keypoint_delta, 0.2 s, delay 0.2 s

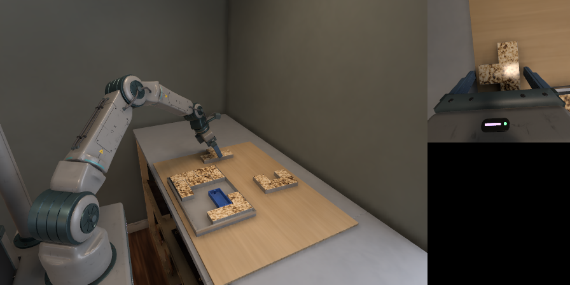R 3 581 1074, 41 90 18, 41 -1 -91, 110. Base. Camera 628, 0 45 89, 100 0 0

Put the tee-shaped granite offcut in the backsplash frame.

R504508501499500501499500501 B500500500
